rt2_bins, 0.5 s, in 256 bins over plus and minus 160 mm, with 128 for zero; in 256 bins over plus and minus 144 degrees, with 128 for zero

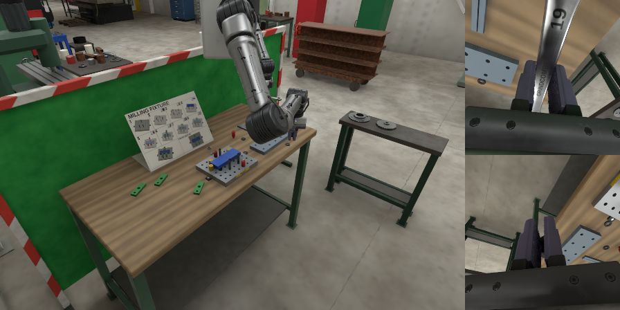R 280 -200 1125, 0 0 -100, -100 3 0, 8. L 188 369 1074, 0 0 -100, 42 91 0, 19. Base. Camera 92 -1242 1739, -5 82 -57, 100 6 -1

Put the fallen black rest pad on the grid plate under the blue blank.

0 128 128 128 128 128 128 254 122 132 105 128 128 128 255 128 128 128
